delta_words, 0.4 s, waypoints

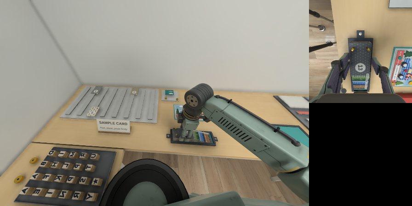R 145 478 249, 0 100 0, 7 0 100, 60. Base. Head -11 47. Camera 1335, 0 73 69, 100 0 0

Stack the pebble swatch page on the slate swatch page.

R up 64 B500500500 E500500
